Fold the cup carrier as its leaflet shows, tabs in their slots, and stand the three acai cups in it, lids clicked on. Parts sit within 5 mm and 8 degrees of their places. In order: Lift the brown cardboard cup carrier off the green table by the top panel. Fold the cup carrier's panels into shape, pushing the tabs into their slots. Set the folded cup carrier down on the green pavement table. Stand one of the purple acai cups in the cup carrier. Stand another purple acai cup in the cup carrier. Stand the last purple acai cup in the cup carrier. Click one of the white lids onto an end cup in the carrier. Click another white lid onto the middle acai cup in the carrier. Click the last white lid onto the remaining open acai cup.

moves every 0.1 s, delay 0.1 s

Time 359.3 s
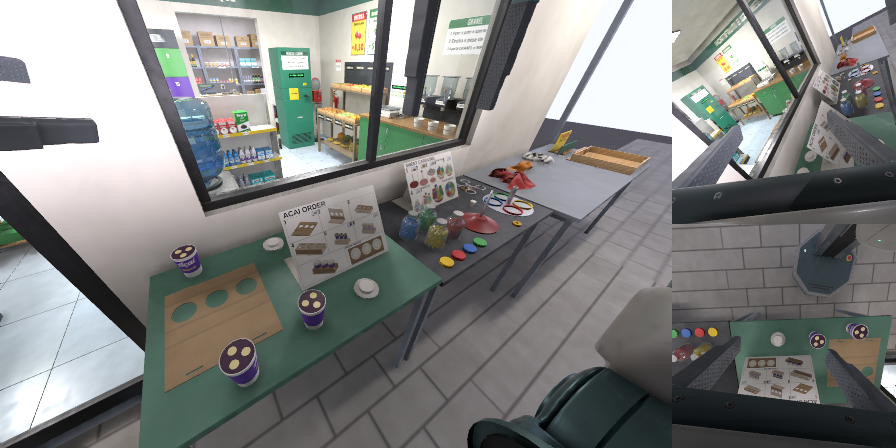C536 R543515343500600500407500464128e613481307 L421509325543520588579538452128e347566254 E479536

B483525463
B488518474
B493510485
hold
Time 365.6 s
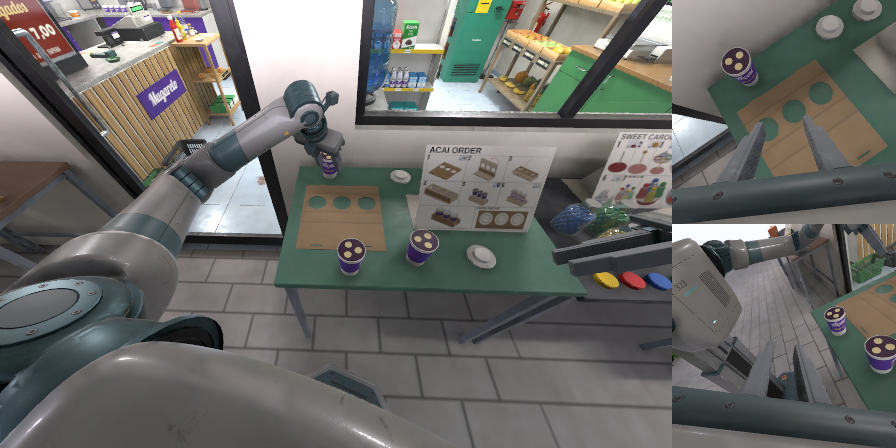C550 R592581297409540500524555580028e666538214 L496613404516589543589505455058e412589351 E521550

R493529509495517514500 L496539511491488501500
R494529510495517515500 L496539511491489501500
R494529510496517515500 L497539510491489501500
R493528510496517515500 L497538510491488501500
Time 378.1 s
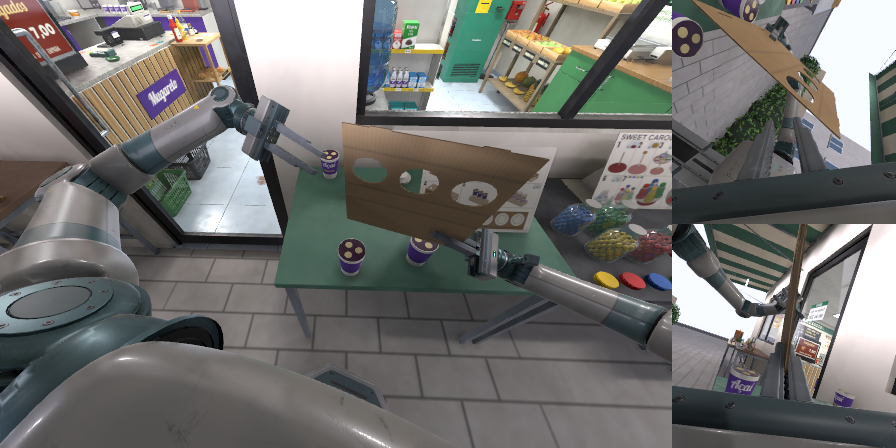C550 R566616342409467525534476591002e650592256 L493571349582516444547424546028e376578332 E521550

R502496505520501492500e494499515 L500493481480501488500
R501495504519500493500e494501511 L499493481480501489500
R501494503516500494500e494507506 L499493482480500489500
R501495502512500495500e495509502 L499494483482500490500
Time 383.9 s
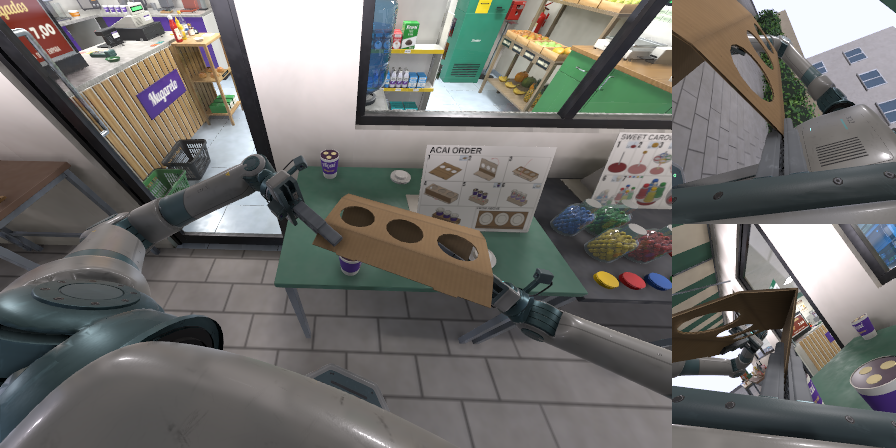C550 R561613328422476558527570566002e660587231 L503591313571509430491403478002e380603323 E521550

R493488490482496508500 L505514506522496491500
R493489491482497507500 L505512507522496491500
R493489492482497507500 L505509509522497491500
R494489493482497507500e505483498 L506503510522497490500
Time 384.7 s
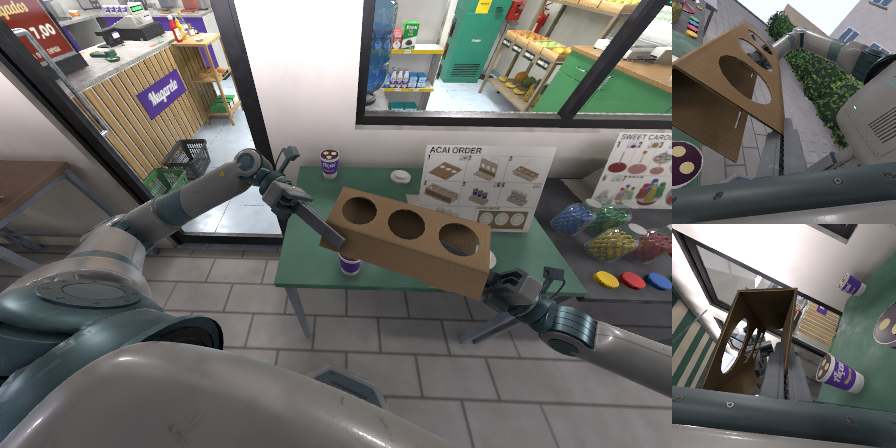C550 R559606324424490565510596526002e663578224 L505598319576528441474430433002e381604323 E521550

R498492497484499506500 L506490513522499490500
R498492498485499505500 L506489512522499490500
R498493498488499504500 L506490512522499490500
R498495499492498503500 L505493510522499490500
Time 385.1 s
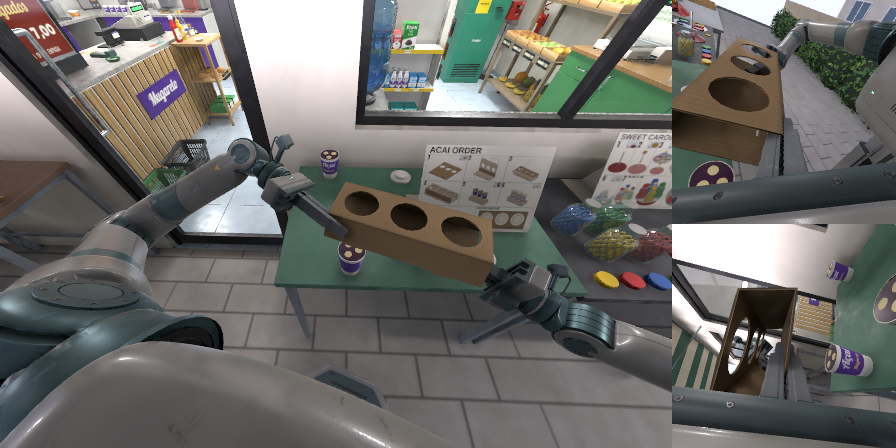C550 R559603323425497566502600507002e664574222 L507595323579534449468453418002e381603325 E521550

L504497508522499491500
L503502506521499491500
R497499498499499500500 L502506505519499492500
L501508503516499493500
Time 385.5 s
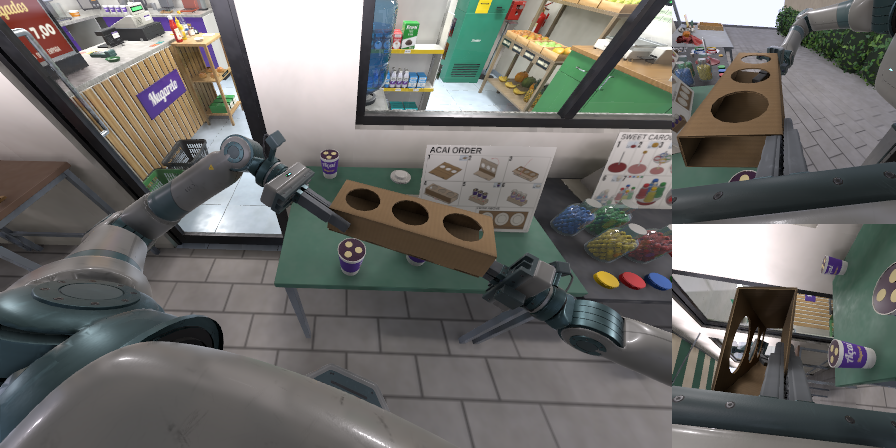C550 R559602323425499566499600500002e665572222 L509594326583537459464480409002e381603324 E521550

L501508502513499494500
R498500499 L501508502
L501507502505499499500
L502505503
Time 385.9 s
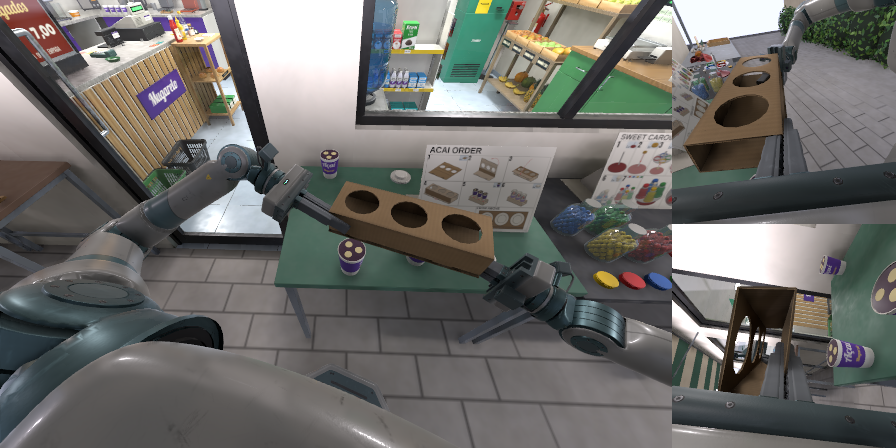C550 R559602323425501566501600500002e665572221 L509597328586536465464496407002e379606320 E521550

L502503504
L502503505503499501500
L502503506
L502503506504498501500
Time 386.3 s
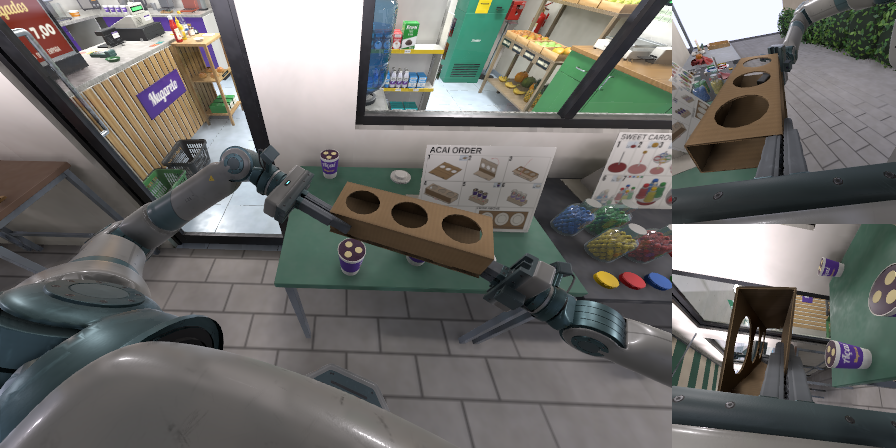C550 R559603323425501567502600500002e665572221 L509598329586535464463498407002e380607320 E521550

L502503505505498501500
R495496498 L501503504
hold
hold
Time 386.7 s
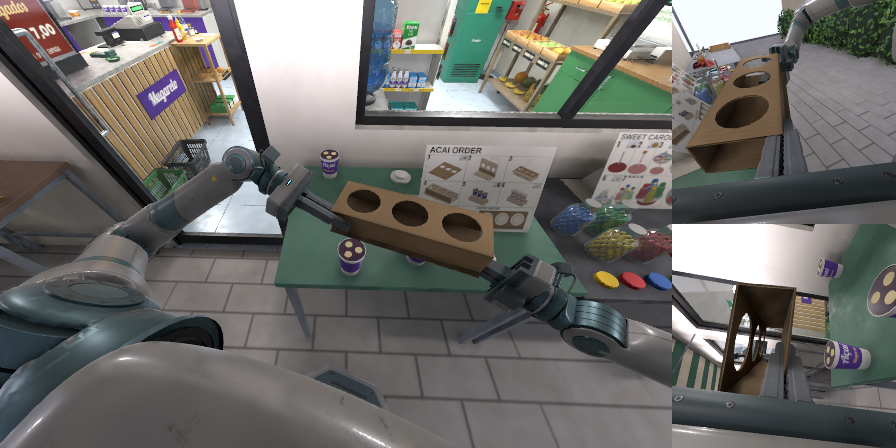C550 R560603323426502567502600500003e665572220 L510598330587535465462500407002e381608320 E521550

hold
L500502503502498503500
L501503504501498503500
L501503504
hold
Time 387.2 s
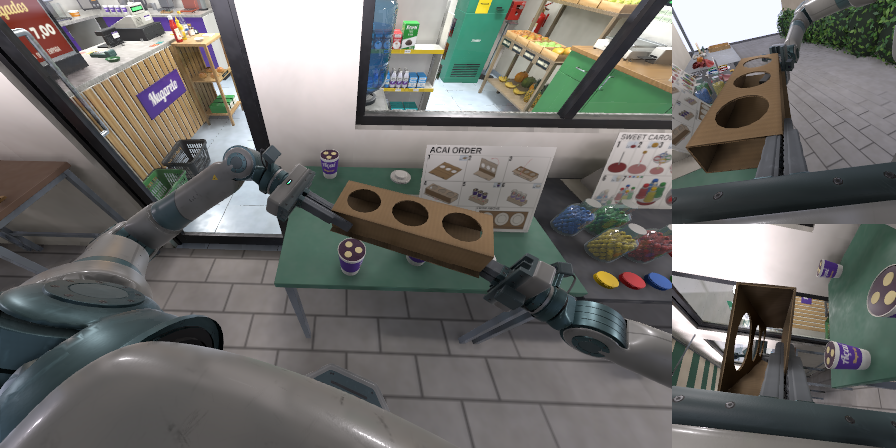C550 R560603323426502567502600500003e665573220 L510598331587535465462500407002e381608321 E521550

hold
hold
L500503503
L501503504
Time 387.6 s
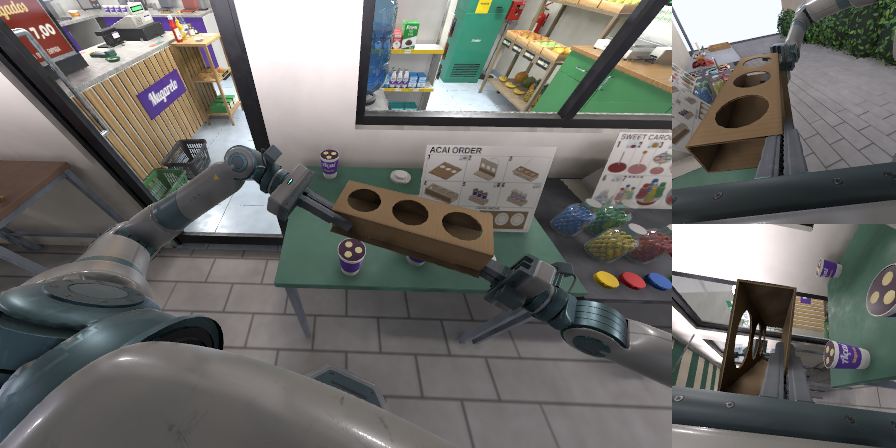C550 R560603323426502567502600499003e665572220 L510598331587535464462499407002e382608321 E521550

L501502504
hold
hold
hold
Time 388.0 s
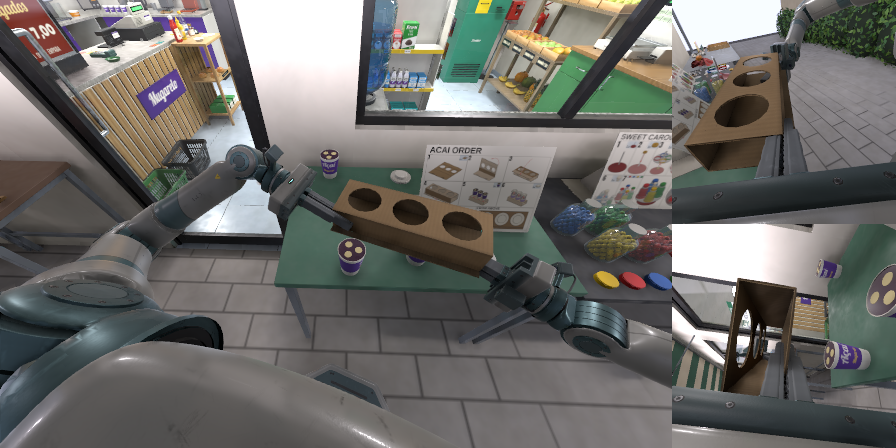C550 R560603323426502567502600499002e665573220 L511599332586536464462499408002e382608321 E521550

R497497498500498501500 L500501501501499501500
R500499499500500501518 L500500500501500500500
L499499499
L499498498500500500500
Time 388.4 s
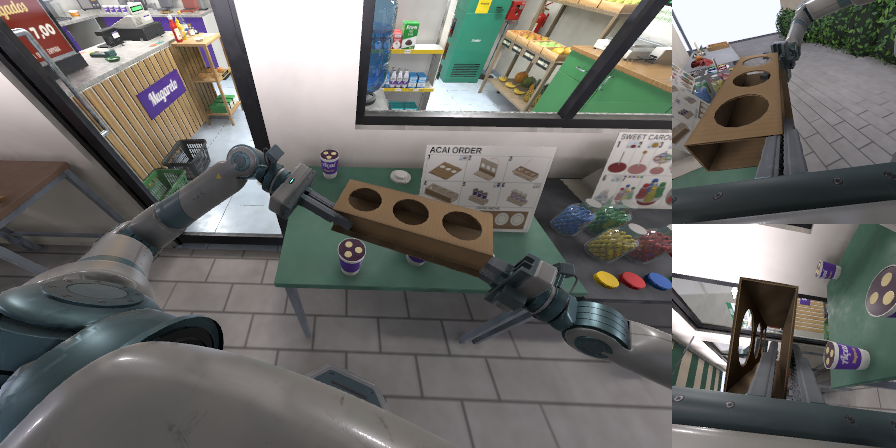C550 R560603323427502568502600499020e665573219 L511599332586536464462500408002e383608321 E521550

hold
R501499498
R510499489
R523499478
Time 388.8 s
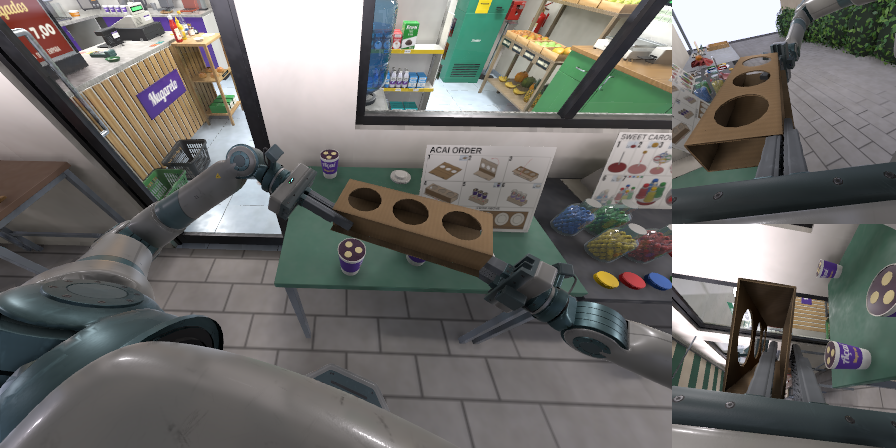C550 R560603323426501567501600499020e665573220 L511599332586536464462500408002e383608321 E521550

R535498466
R541498460501500499500e502467450
R540498462502499496500e498472451
R534498470503499492500 L498501501
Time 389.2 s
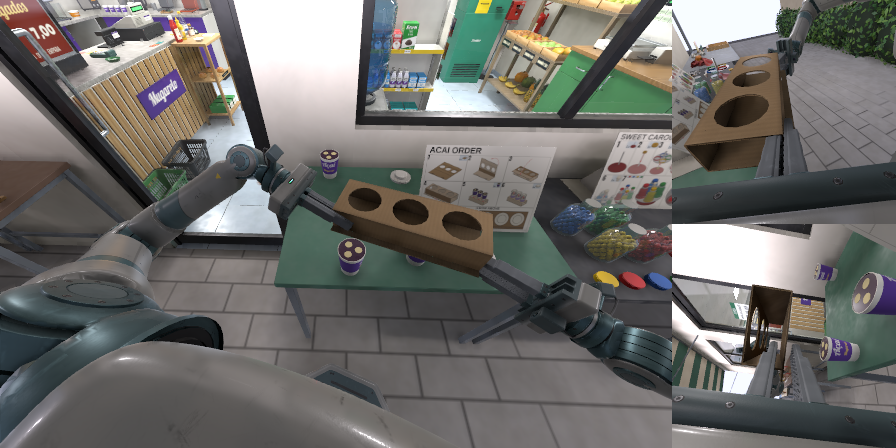C550 R573602312427502568502600500020e666564206 L511599332586536464462499408002e382608322 E521550

R525498481505498487500 L491509510500499500500
R517498490508498483500 L482517520500498500500
R513498495509498481500 L474526531500494500500
R511498496510497480540 L469531538500491500500
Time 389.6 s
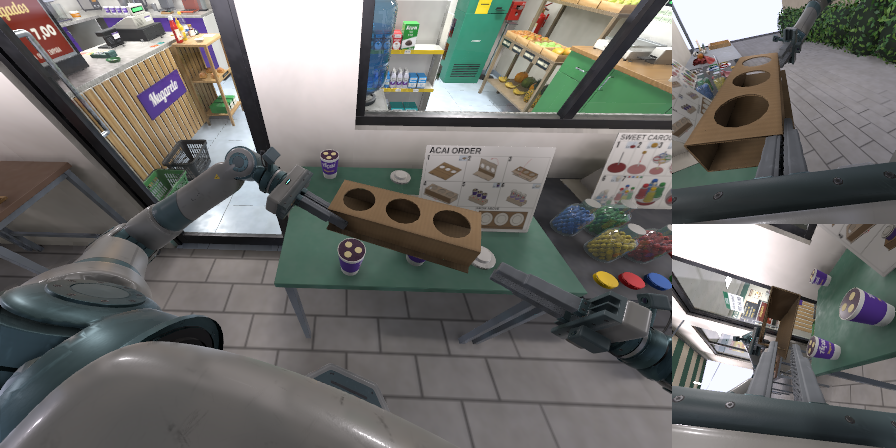C550 R582602305426509567518598507020e664558193 L507603337587536465463499407002e381608320 E521550

R511498496510497480540 L467534542501490501500
R511498496510496479540 L467535542501490501500
R512498496509496480533 L468537542501490501500
R512497497509495480500 L469539540500489501500
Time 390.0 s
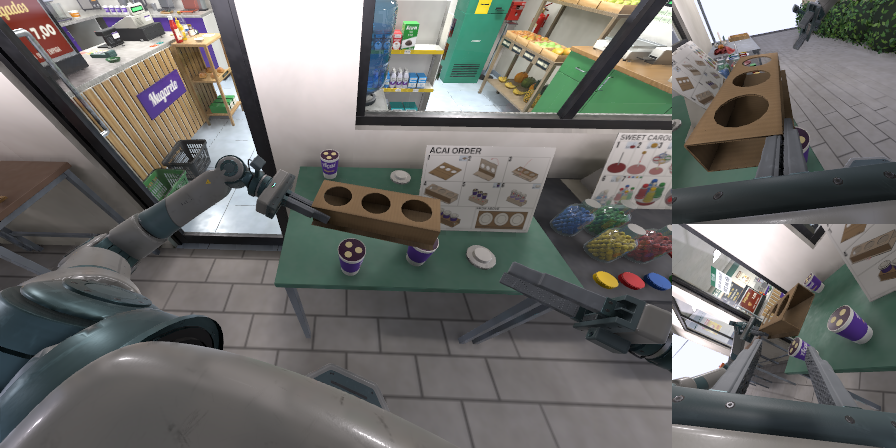C550 R587602304427519566542589520080e663556187 L496616352590536476474499403002e374608312 E521550

R512497497509494480500 L470542538500489501500
R512498496509494480500 L473546534501490501500
R512498496509493480500 L480552526501491501500
R512498496509493480500 L487556517501491501500
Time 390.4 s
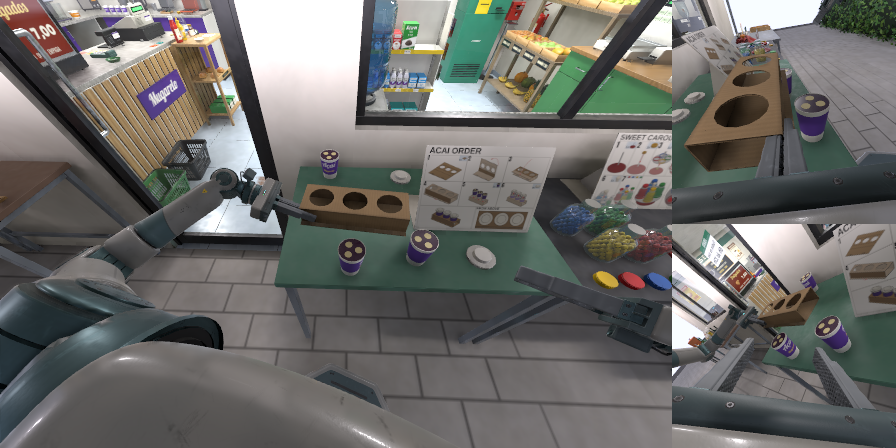C550 R591601303429530563560573533090e662555183 L485632365592537488487499401002e372611306 E521550

R513498496509492481500 L494555509500492501500
R513498496509492481500 L498549504500493500500
R513497496508491481500 L500542501
R513497496508491481500 L500537499
